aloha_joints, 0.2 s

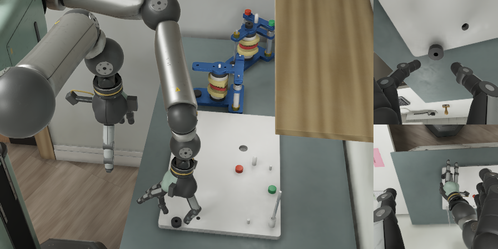R joints 132 37 -105 139 -72 30 103, 351 -136 378, 0 0 -100, 0 100 0, 126, tips 0 -75 145, 23 74 147, 0 74 147, -23 74 147. L joints 87 -3 -122 77 -48 11 -30, 480 -100 67, -9 -19 -98, 92 -40 -1, 48, tips 0 34 144, 23 -102 129, 0 -32 146, -23 -102 129. Torso joints 896. Base. Camera 585 -939 1223, -6 72 -70, 100 9 0
[1.525, -0.060, -2.135, 1.336, -0.831, 0.193, -0.524, 0.38, 0.000, 0.034, 0.144, 0.023, -0.102, 0.129, 0.000, -0.032, 0.146, -0.023, -0.102, 0.129, 2.297, 0.638, -1.829, 2.423, -1.249, 0.517, 1.794, 1.00, 0.000, -0.075, 0.145, 0.023, 0.074, 0.147, 0.000, 0.074, 0.147, -0.023, 0.074, 0.147, 0.896, 0.000, 0.000, 0.000]

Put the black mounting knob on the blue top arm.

[1.525, -0.055, -2.137, 1.338, -0.829, 0.192, -0.527, 0.38, 0.000, 0.035, 0.144, 0.023, -0.102, 0.130, 0.000, -0.032, 0.146, -0.023, -0.102, 0.129, 2.297, 0.638, -1.829, 2.423, -1.249, 0.517, 1.794, 1.00, 0.000, -0.075, 0.145, 0.023, 0.074, 0.147, 0.000, 0.074, 0.147, -0.023, 0.074, 0.147, 0.896, 0.000, 0.000, 0.000]
